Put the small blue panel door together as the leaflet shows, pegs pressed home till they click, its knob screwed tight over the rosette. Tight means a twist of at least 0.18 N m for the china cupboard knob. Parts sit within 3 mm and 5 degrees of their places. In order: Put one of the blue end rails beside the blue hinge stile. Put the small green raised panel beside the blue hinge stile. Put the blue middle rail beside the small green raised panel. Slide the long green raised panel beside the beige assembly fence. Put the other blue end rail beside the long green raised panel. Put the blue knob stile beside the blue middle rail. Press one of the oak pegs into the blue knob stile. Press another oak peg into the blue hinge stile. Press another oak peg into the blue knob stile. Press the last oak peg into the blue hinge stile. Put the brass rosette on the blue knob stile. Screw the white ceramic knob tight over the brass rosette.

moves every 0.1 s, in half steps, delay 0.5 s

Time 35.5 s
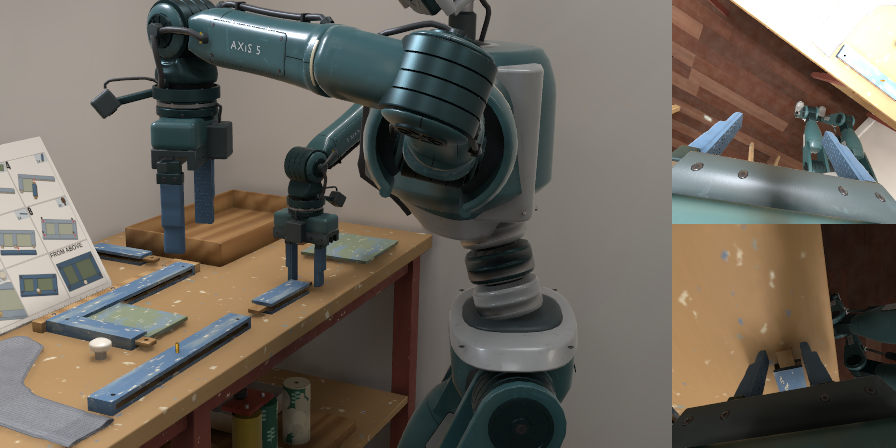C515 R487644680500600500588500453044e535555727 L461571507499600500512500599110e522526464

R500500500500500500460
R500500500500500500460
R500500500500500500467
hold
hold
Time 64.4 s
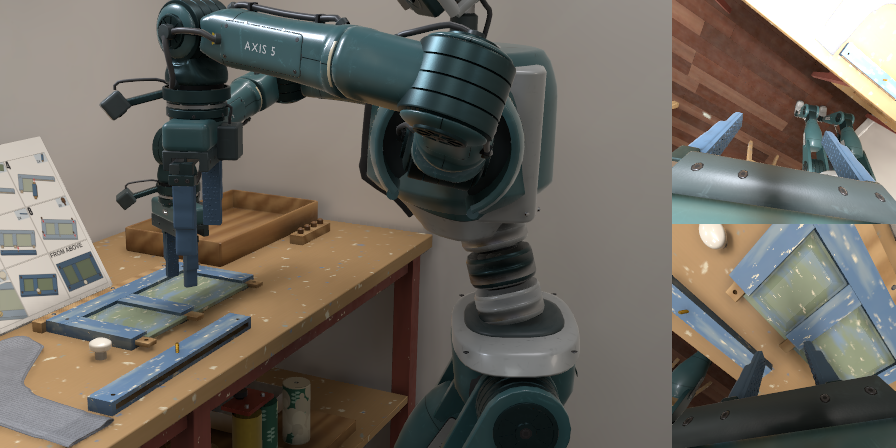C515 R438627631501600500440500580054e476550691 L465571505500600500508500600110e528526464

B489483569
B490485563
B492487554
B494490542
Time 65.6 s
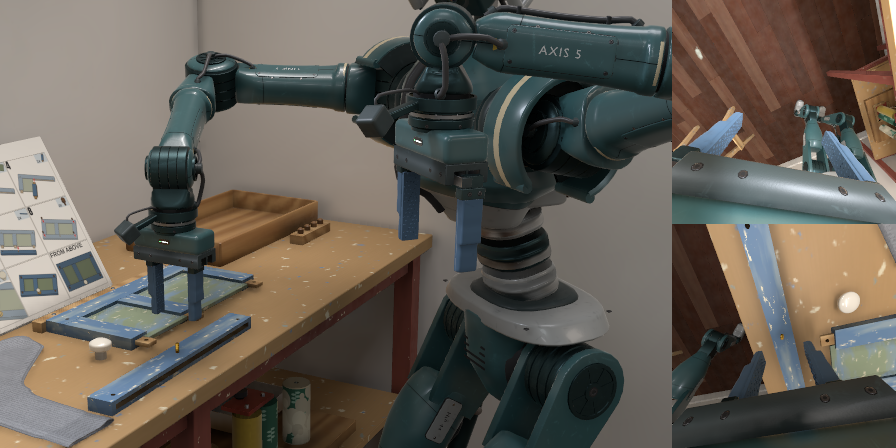C515 R442627592500600501410500543054e448550663 L526571493499600500460500592110e600527486

R500560496
R501564496
R501552496
R501536498
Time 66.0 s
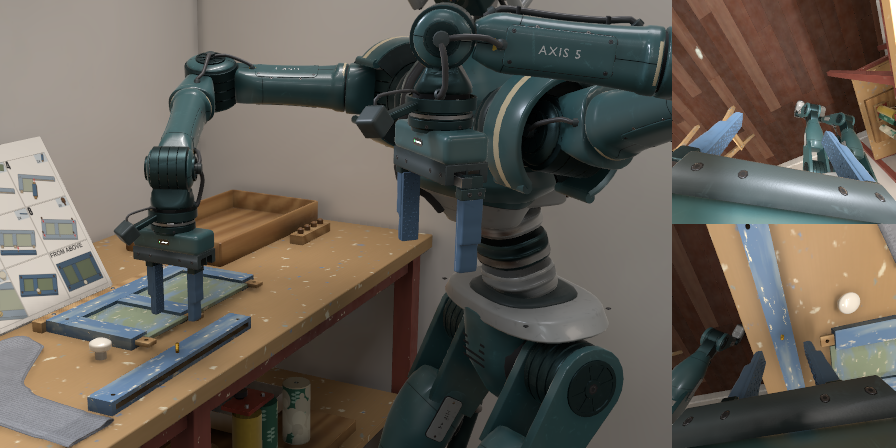C515 R442627592500600501410500543054e448550663 L526571493500600500460500592110e600526486

R500522500
R500514500
hold
hold
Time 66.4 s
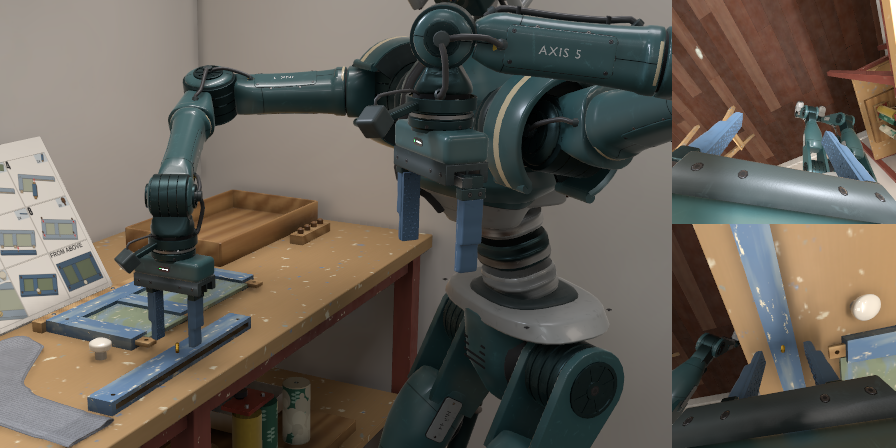C515 R442638591500600501410500543054e448556660 L526571493500600500460500592110e600526486

R500500500
hold
R500500500500500500460
R500500500500500500460
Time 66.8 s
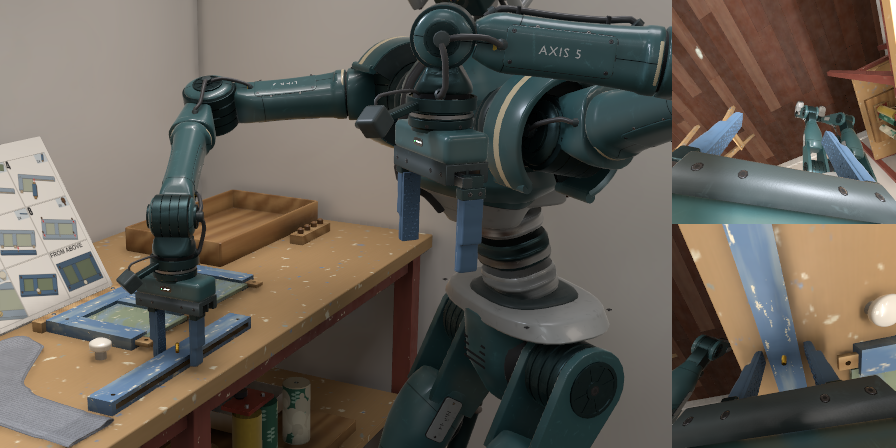C515 R442644591500600501410500543054e448559659 L526571493500600500460500592110e600526486

R500500500500500500460
R500500500500500500460
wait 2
R500470500
R501440503500504500500
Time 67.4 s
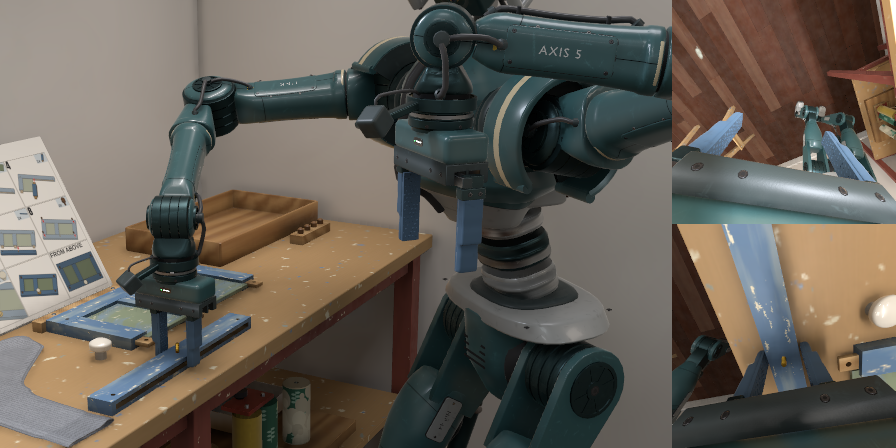C515 R442644591500600501410500543040e448559659 L526571493500600500460500592110e600526486

R504420512500528500500
R507420526500558500500
R508442535500582500500e503464542
R509472542500594500500e505480543
R509490544500600500500e507490543
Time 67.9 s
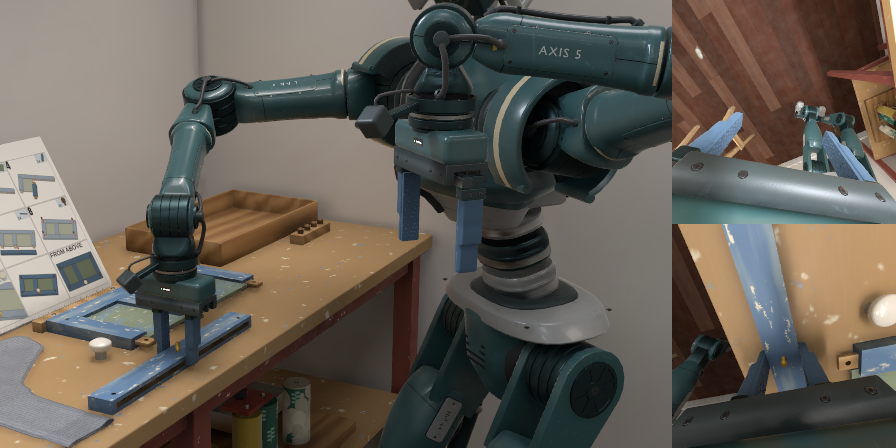C515 R442642591500600501410500543039e448558659 L525571493500600500460500592110e600526486

R511498545500600500500e508496546
R511498545501600498500e509496544
R509498544500600500500e510496540
R511502543500600500500e511500543
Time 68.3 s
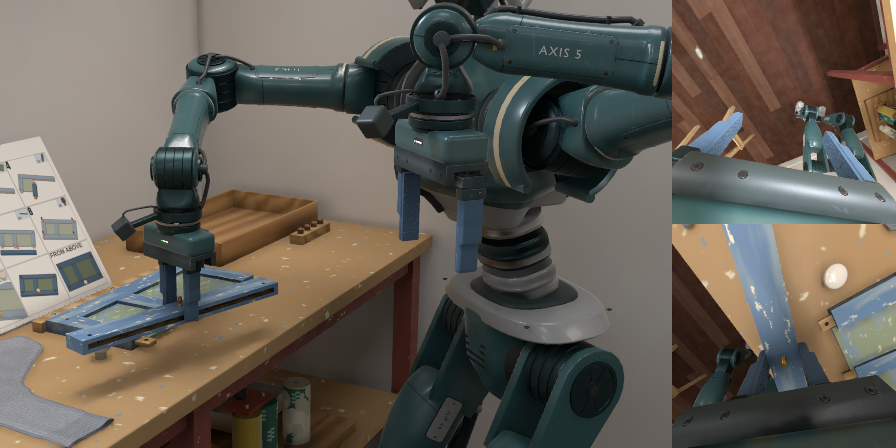C515 R443627596500600500433500574039e448550667 L526571493500600500460500592110e600526486

R511500543500600500500e513502544
R509498544498600499500e516500547
R511500545500602500500e517506545
R511500545500602500500e519504546
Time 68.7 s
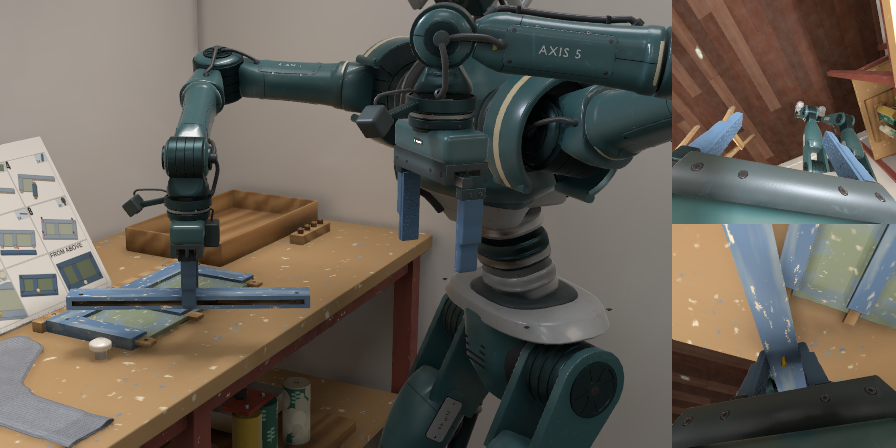C515 R446625605500600500502500600039e450548677 L526571493500600500460500592110e600526486

R512504547500600500500e521500547
R512506552500600500500
R513512556501596498500
R513520561501578498500
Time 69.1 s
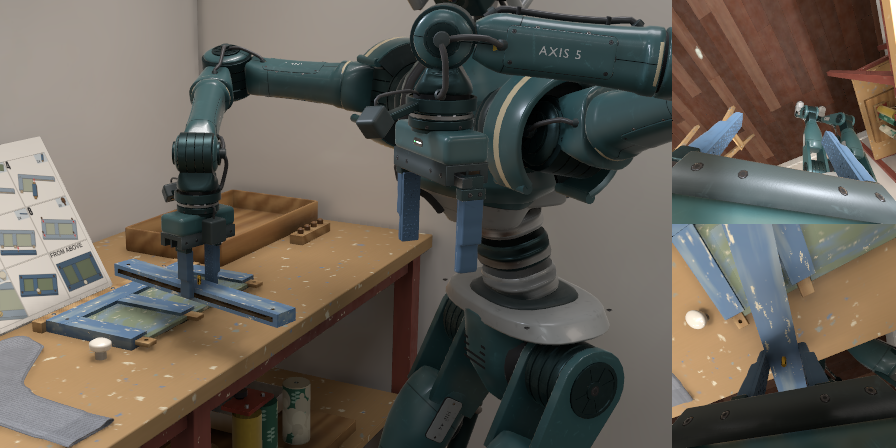C515 R448625615500600500570500571039e453548686 L526571493500600500460500592110e600527486

R512524558500556500500
R511520543500534500500
R507514526500518500500
R504506512
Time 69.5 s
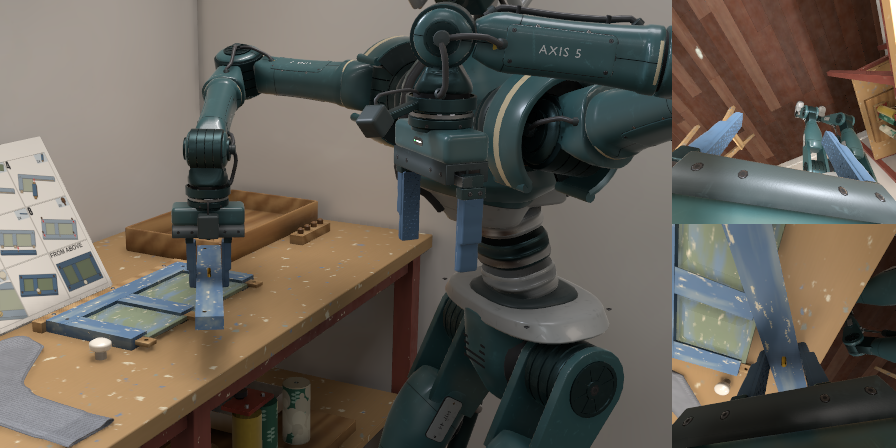C515 R451626625499600500600501503039e457549697 L526571493500600500460500592110e600526486

R500502504
R500500500500500500500
hold
hold
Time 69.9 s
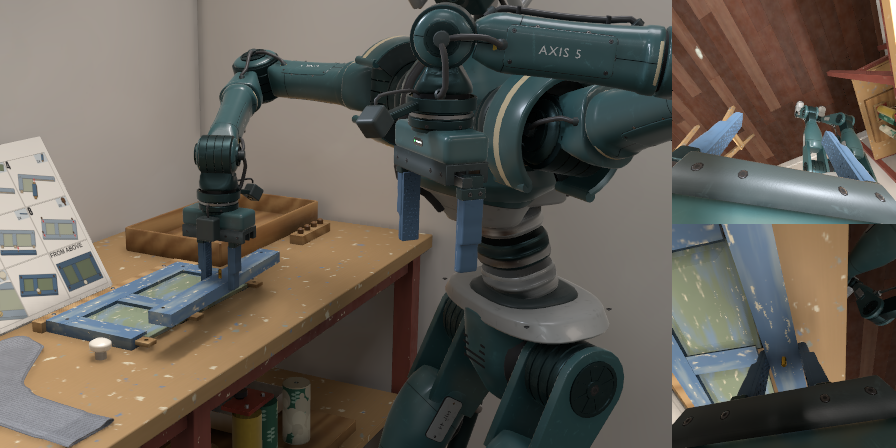C515 R453630637500600500591500459039e464552707 L526571493500600500460500592110e600526486

R500512500
R500528500500502500500
R498538499
R498538499
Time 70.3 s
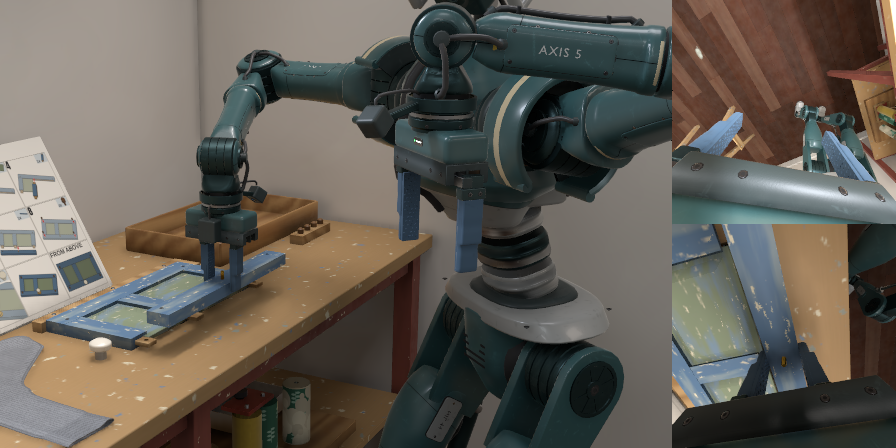C515 R454632639500600500590500456039e466553709 L526571493500600500460500592110e600526486

R500534500
R500528500
R500520500e495504492
R500514500e496500494
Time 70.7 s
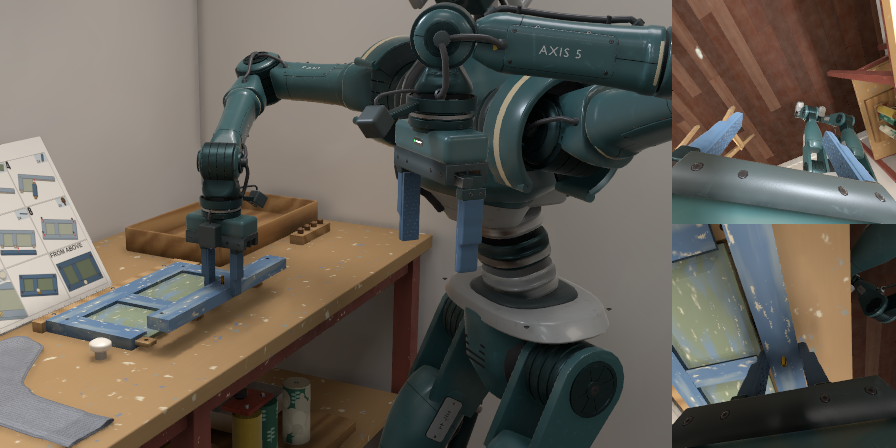C515 R454635639500600500590500456039e465554708 L526571493500600500460500592110e600526486

Re497496497
hold
hold
R500500500500500500514
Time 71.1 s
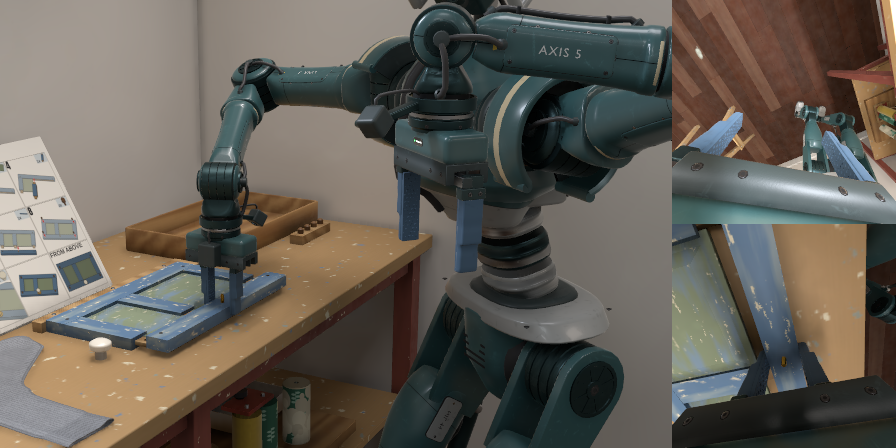C515 R454642639500600500589500455039e464557706 L526571493500600500460500592110e600526486

hold
hold
hold
hold
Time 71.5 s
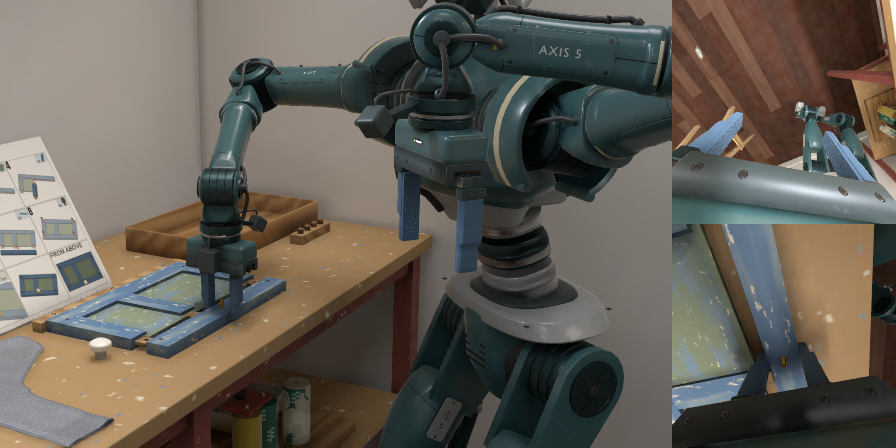C515 R454644639500600500589500455039e463556705 L526571493500600500460500592110e600526486

R502498501502500505500
R500496500506500513500
R500492500510500519500
R500490500513500522500
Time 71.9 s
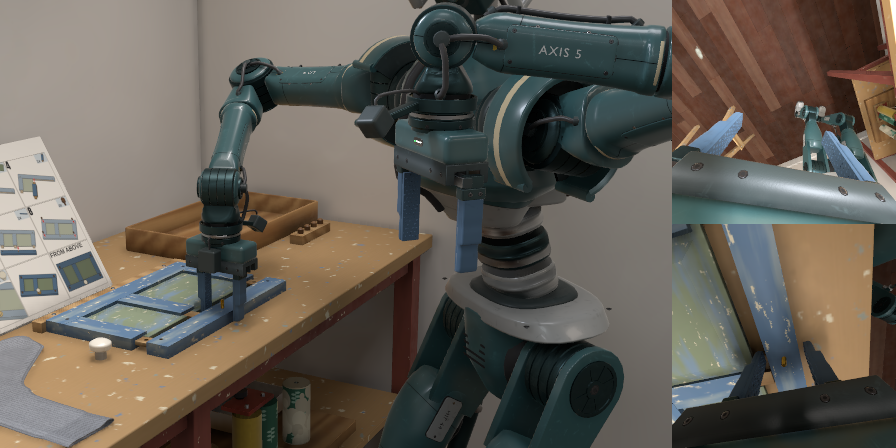C515 R454644639500600500589500455053e463556705 L526571493500600500460500592110e600526486

R500488500513500527500
R497488501511500526500
R490492505507500516500
R481498510
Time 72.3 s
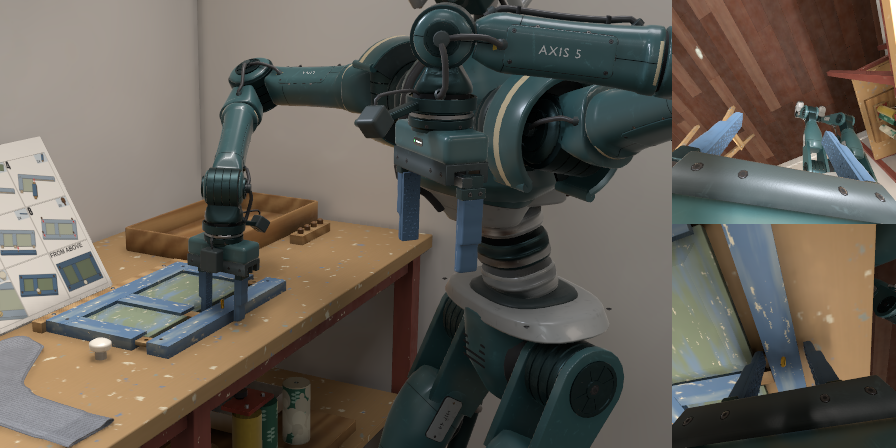C515 R454644639496600502589505455053e463556705 L526571493500600500460500592110e600526486

R476500512
R476500512
R477500510
R477500510
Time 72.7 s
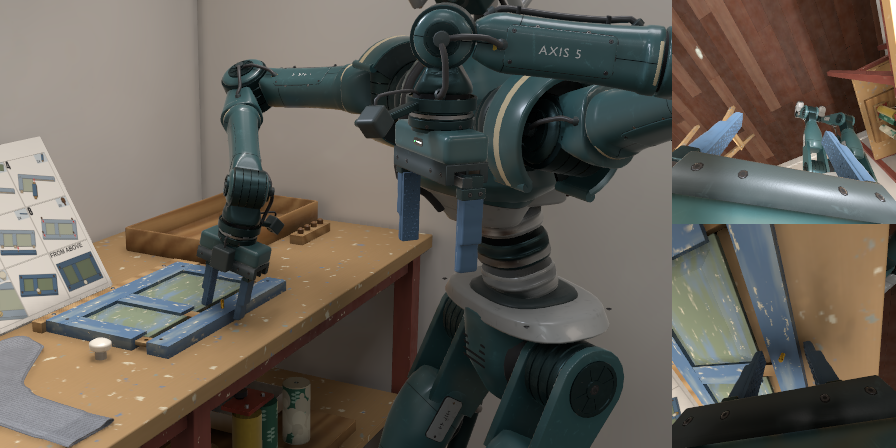C515 R453641639477597511587525457053e460557700 L526571493500600500460500592110e600526486

R482498508
R489498506
R495496502
R498490499
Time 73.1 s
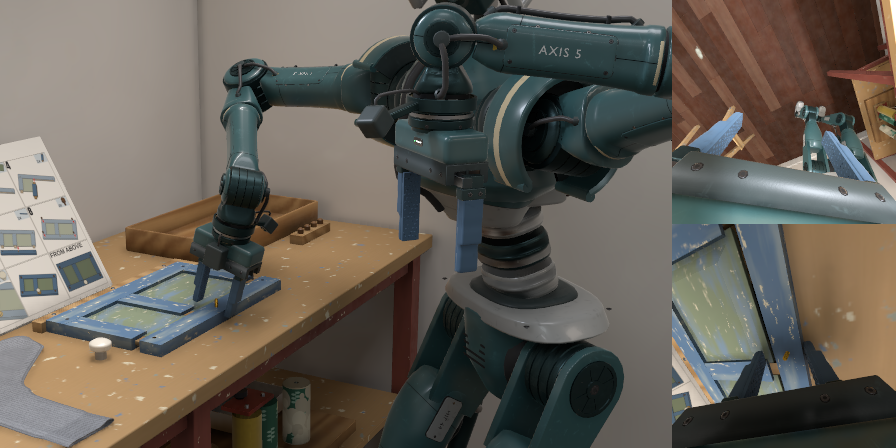C515 R449641641476596512586527457053e461556702 L526571493500600500460500592110e600526486

R506472496497500492500
R514454492490500481500
R516448493487500473500
R513450494486500471500
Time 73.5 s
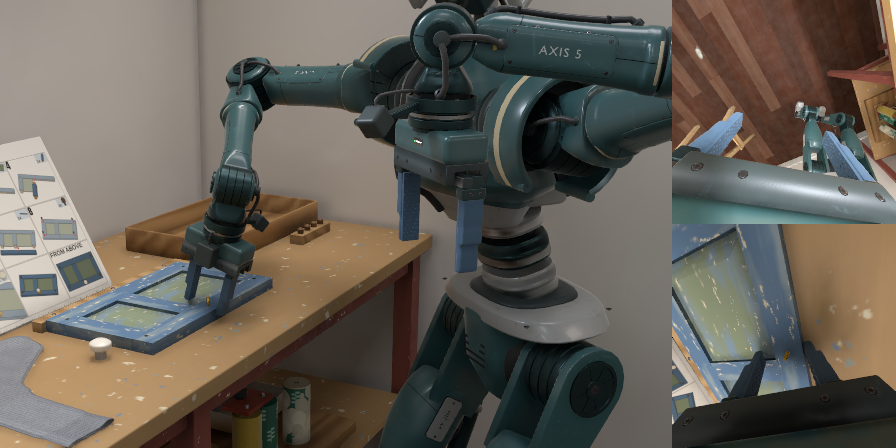C515 R446641643476596512586527457054e462556704 L526571493500600500460500592110e600526486

R508464497490500477500
R503478497493500484500
R503490499
hold
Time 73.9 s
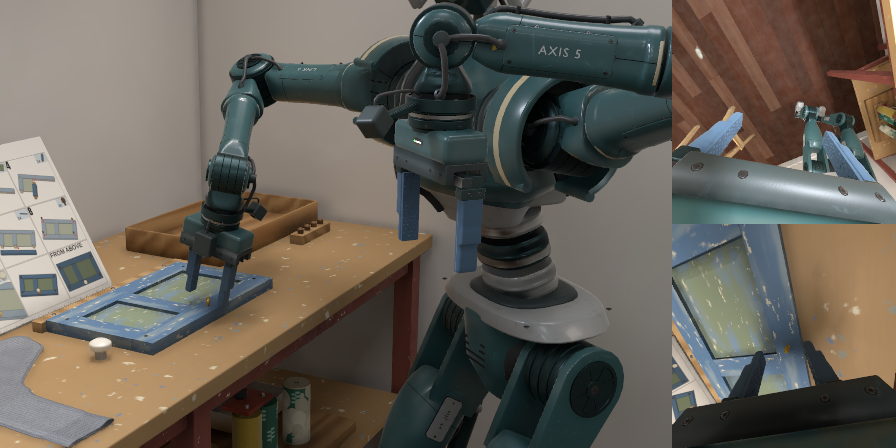C515 R447635642483598509588520456053e464554706 L525571493500600500460500592110e600526486

hold
hold
R508500529500498500472
R517500562500494500500
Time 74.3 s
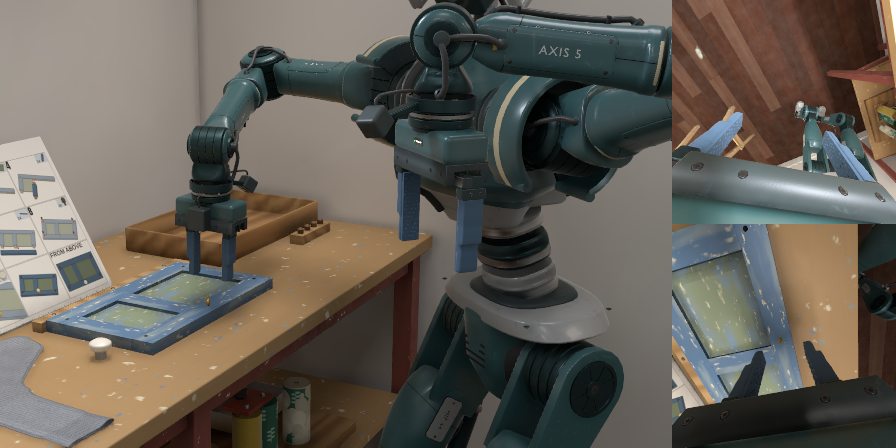C515 R449627641499600501590501456053e467551710 L526571493500600500460500592110e600526486

R527498596500490500500
R532498617500488500500
R535498627500486500500
R536498628500486500500e651520565
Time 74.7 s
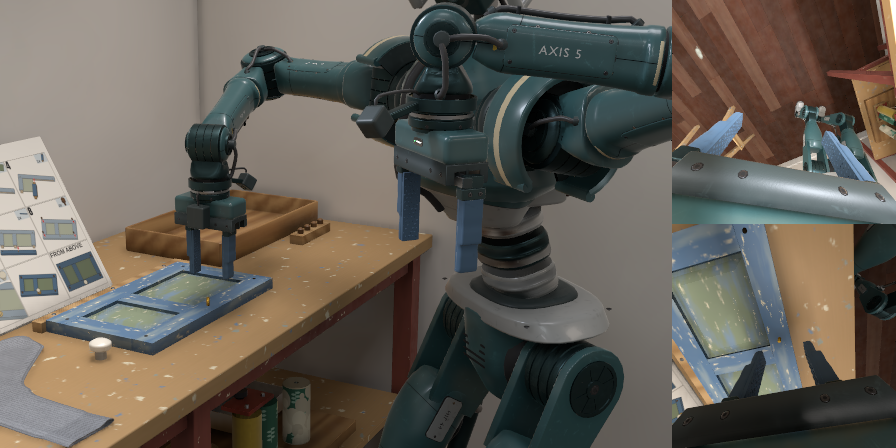C515 R449627641500600500590500456053e467551710 L526571493500600500460500592110e600526486

R536500628503488499500e651526548
R535500627503488499500
R535498627501486498500
R536498628500486500500e620500499
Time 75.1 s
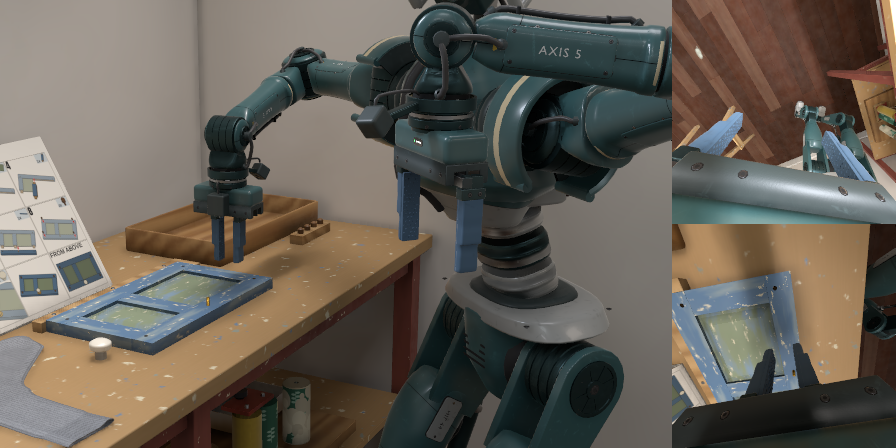C515 R455626663500600500593500463025e485553725 L526571493500600500460500592110e600526486

R536498630502486501500e604500491
R536498628503486499500e589500487
R535498627501486498500e570496486
R535500627500486500500e553496486
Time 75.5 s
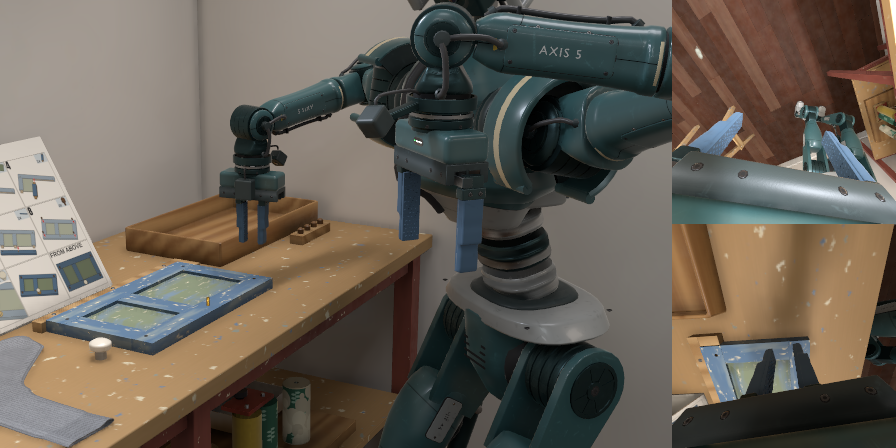C515 R463626691500600500596500472025e518557736 L526571493500600500460500592110e600527486

R535502627502486501500e541496488
R534506623502488501500e524494492
R529512603502492501500e508500497
R521518579502494501500e503504499
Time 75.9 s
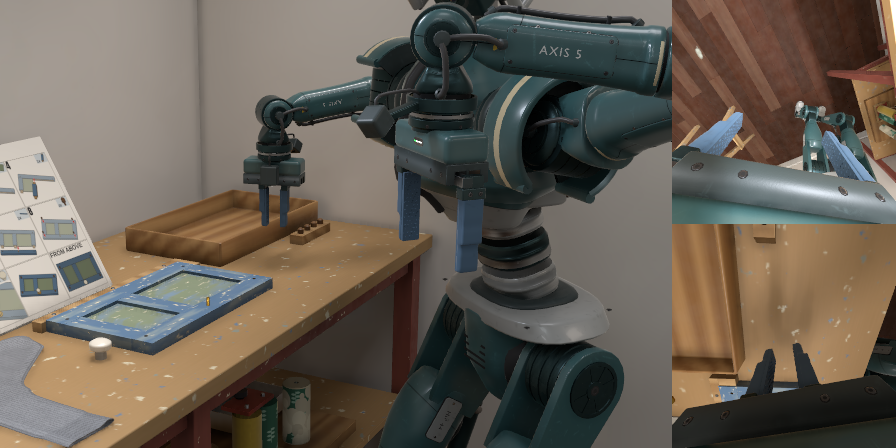C515 R472625718501600500598499482025e542557734 L526571493500600500460500592110e600526486

R514518553e500506500
R507512531e497504501
R503504514501500498500e496504500
R500502504e496504500
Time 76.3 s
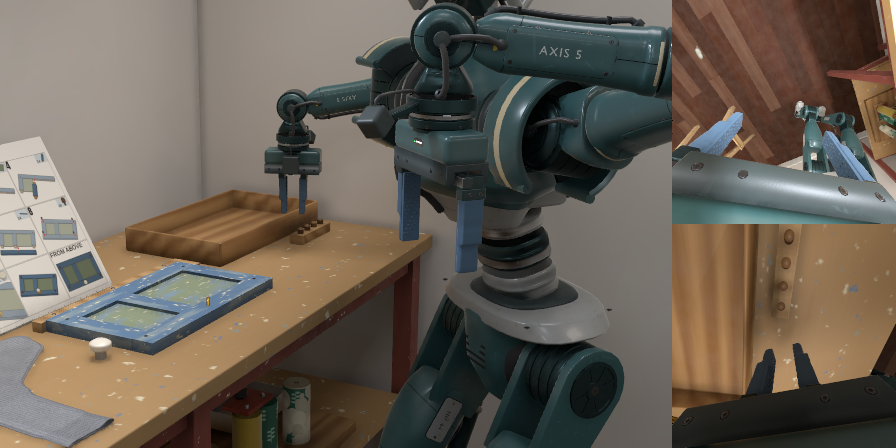C515 R480626745500600499600500491025e551556732 L526571493500600500460500592110e600527486

hold
hold
hold
hold
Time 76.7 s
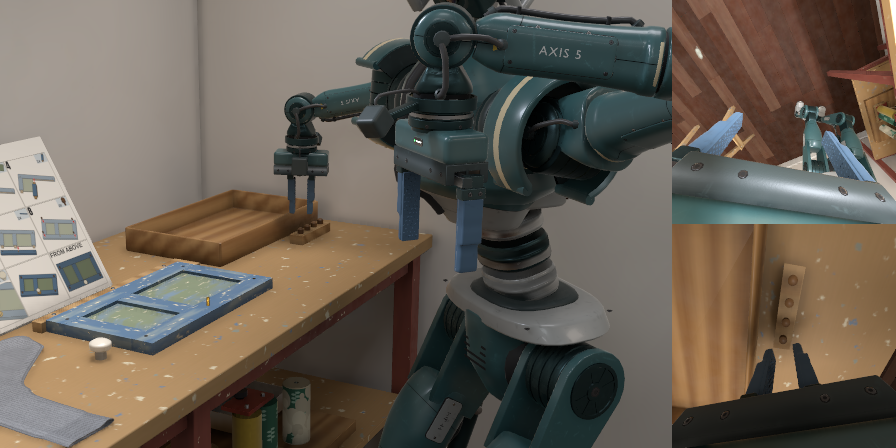C515 R482629755500600500600500493025e551557732 L526571493500600500460500592110e600527487

R500512500
R498526499
R498534499
R498536499
R500530500
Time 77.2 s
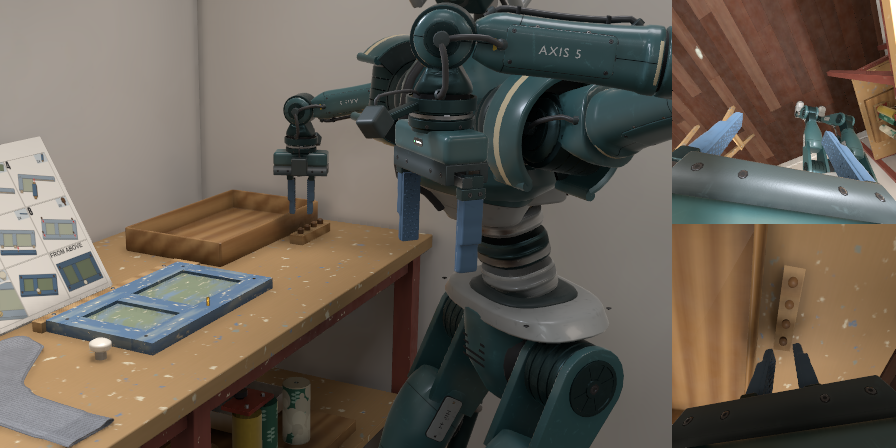C515 R482629755501600500600499493025e551558732 L526571493500600500460500592110e600526486

R500522500
R500514500
hold
R500502500
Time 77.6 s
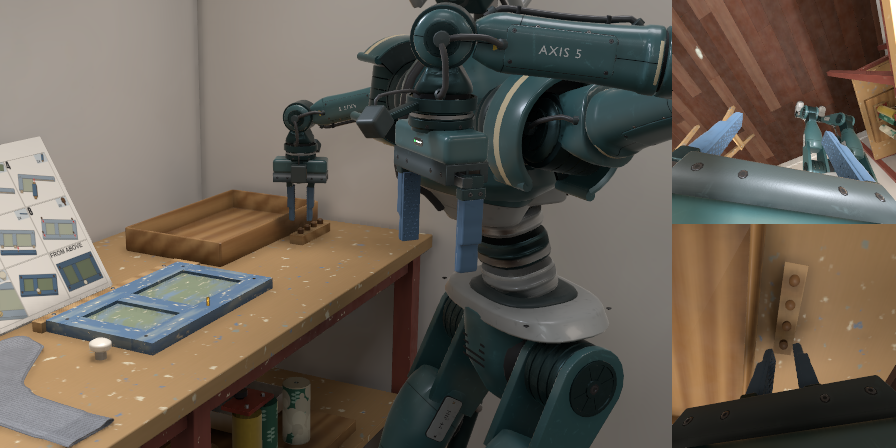C515 R482634755501600500600499493025e550559732 L526571493500600500460500592110e600526486

hold
hold
hold
R500500500499500502474
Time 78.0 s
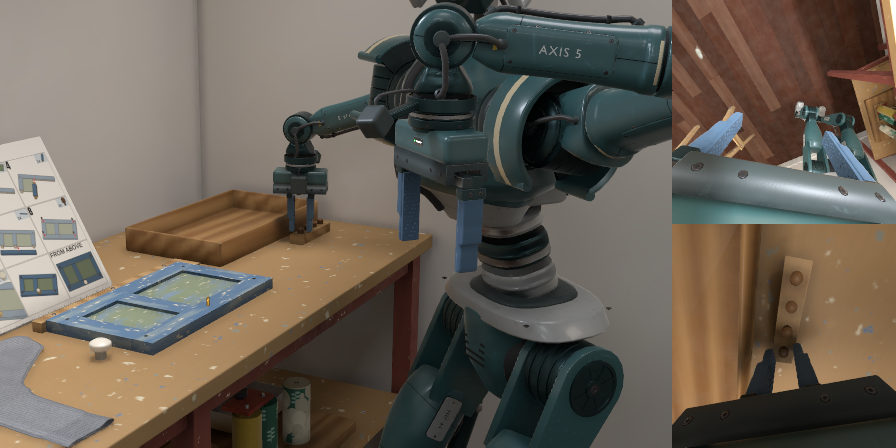C515 R482639755501600500600499493025e548560732 L526571493500600500460500592110e600526486

hold
hold
hold
hold
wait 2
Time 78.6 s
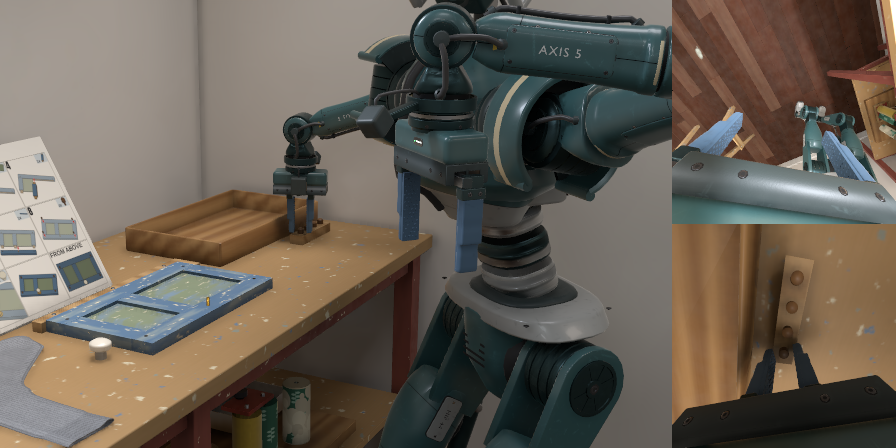C515 R482640755500600500600500493025e549560732 L526571493500600500460500592110e600526486

hold
R500474500e504496500
R498446495e509486499
R493432469e511480498
R487436439e514480497
R481460411e504486500
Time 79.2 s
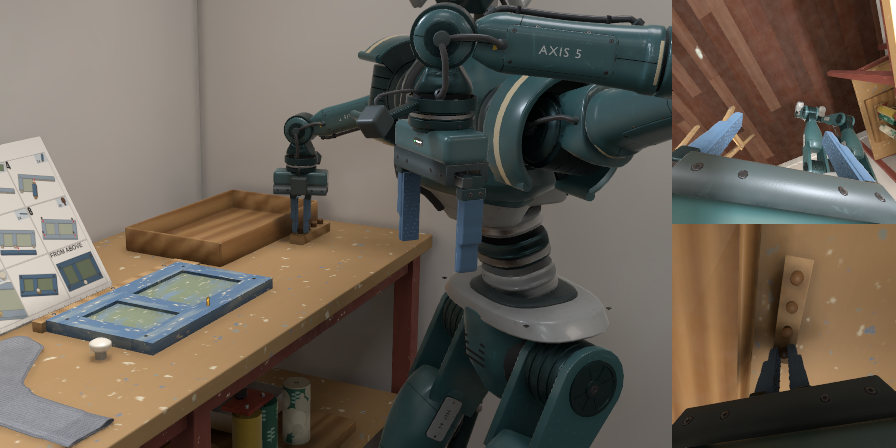C515 R482640755500600499600500493012e549560732 L526571493500600500460500592110e600526486

R476486394501500498500e492496503
R475500387e480498507
R473502387e470502510
R475502387e459502512
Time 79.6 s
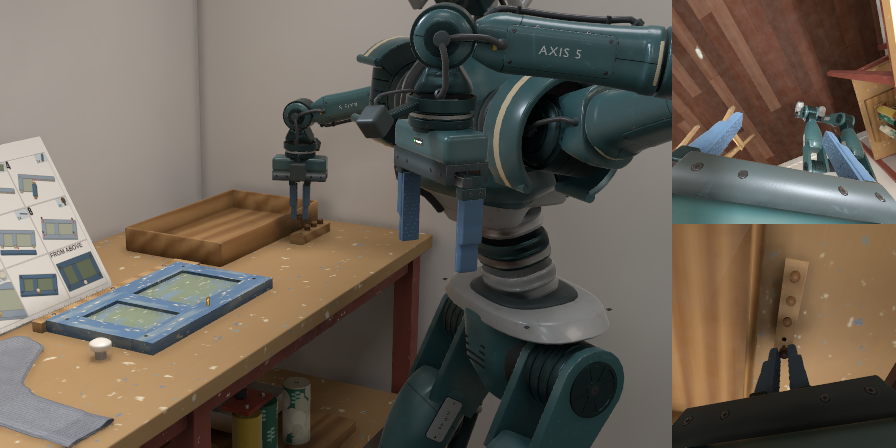C515 R481630753500600500600500493012e551558732 L526571493500600500460500592110e600526486

R475502387e444502513
R476500386e433504513
R473500387e420504512
R475508387e405506506
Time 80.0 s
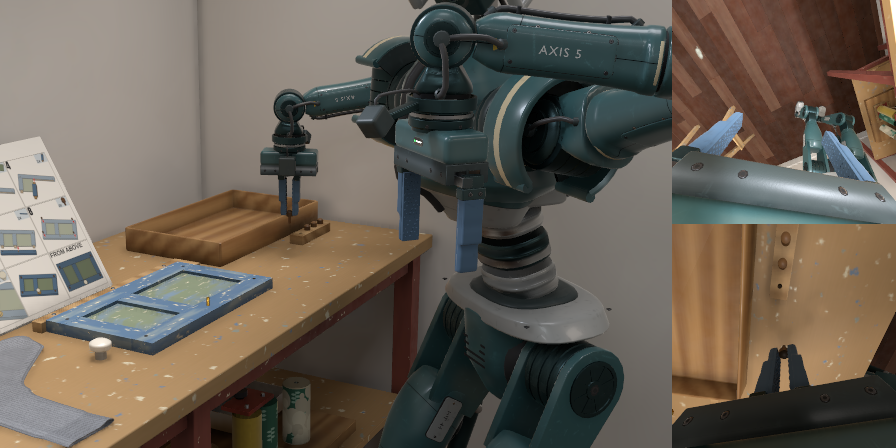C515 R476625731501600501600499493012e549556732 L526571493500600500460500592110e600526486

R477516393e397502501
R481524411
R485530432
R491522456
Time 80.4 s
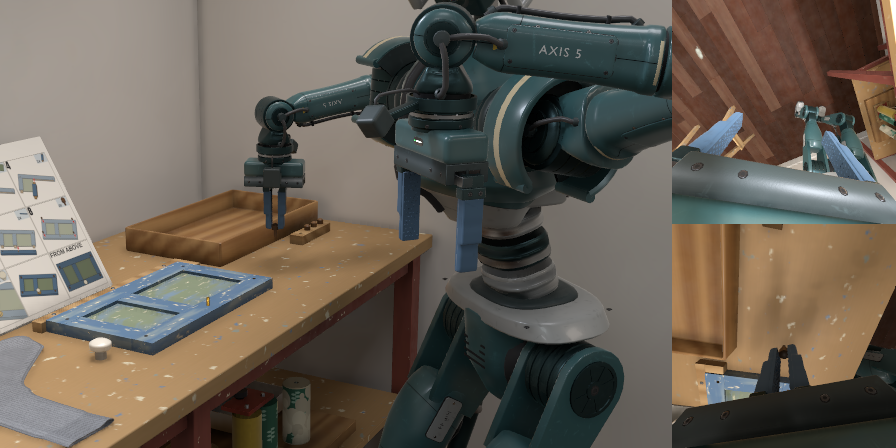C515 R471625707501600501600499493012e538556735 L526571493500600500460500592110e600526486

R495514474500498500500
R498506489
R499502497
hold
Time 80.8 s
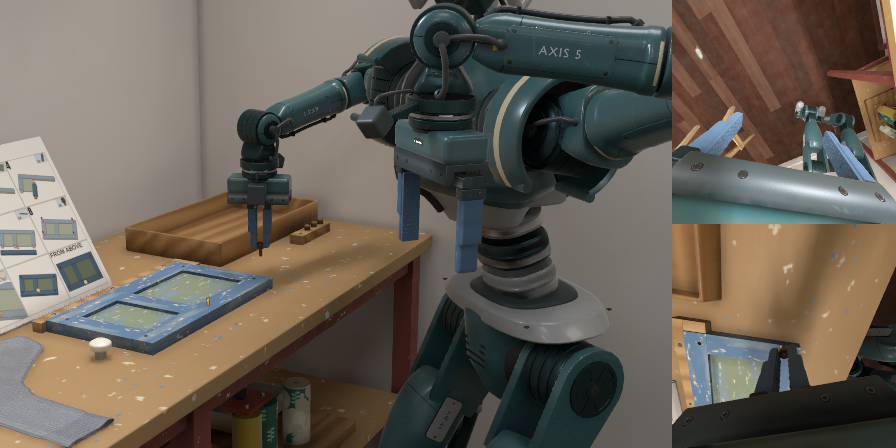C515 R465628684501600501600499493012e516556736 L526571493500600500460500592110e600526486

R499500502
hold
hold
R497510501498502499500
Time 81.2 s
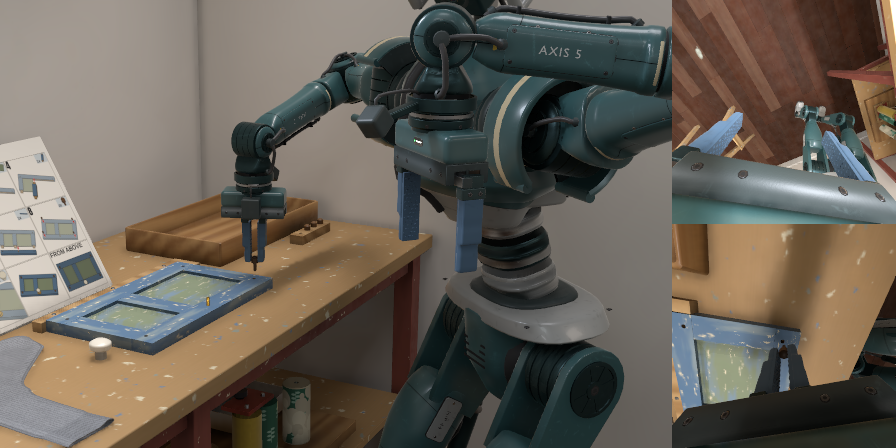C515 R464632678501600501600499494012e507555734 L526571493500600500460500592110e600526486

R497518503
R497520501
R500518500
R500514500
R500510500
R500504500499500502500
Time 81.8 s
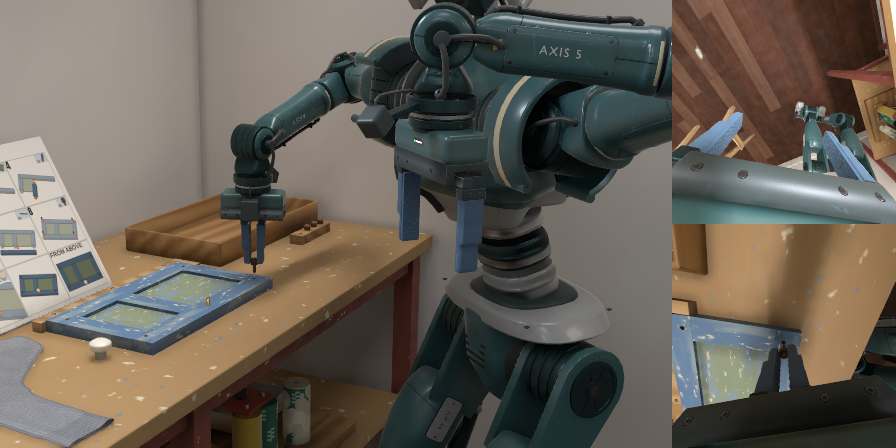C515 R464633678501600500600499493012e507555734 L526571493500600500460500592110e600526486

hold
hold
R500510500
R500516500
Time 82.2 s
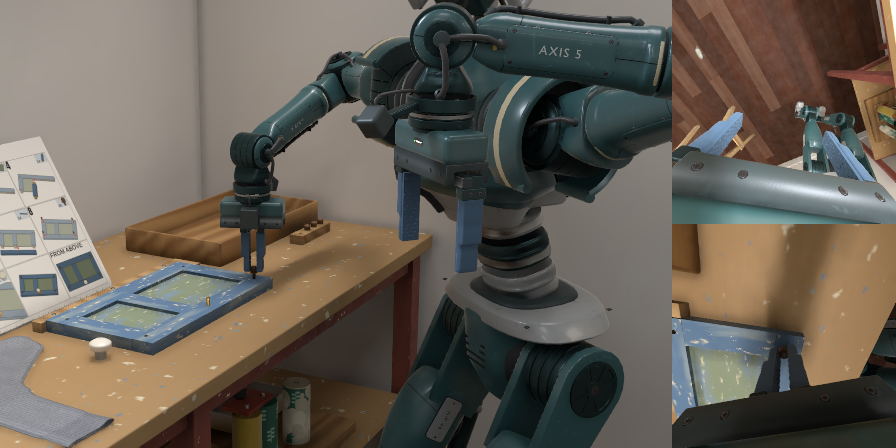C515 R464637678501600500600499493012e506555734 L526571493500600500460500592110e600526486

R500520500
R500520500
R500522500
R500518500
